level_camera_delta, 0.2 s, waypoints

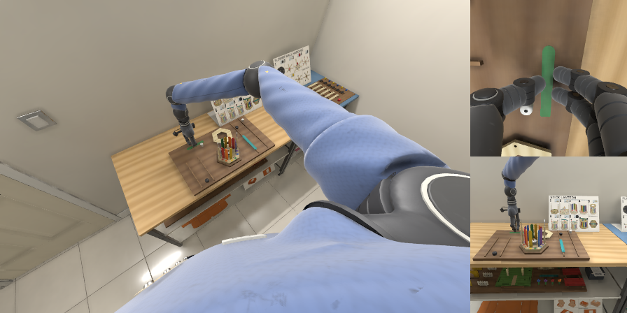R -283 842 686, 1 100 1, -58 0 82, 8, tips 0 -16 176, 15 15 179, -15 15 178. Base. Head -20 55. Camera 896, 0 82 57, 100 0 0

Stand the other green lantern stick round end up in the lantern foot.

R499507499i500500500m500499500 B500500500 E501500
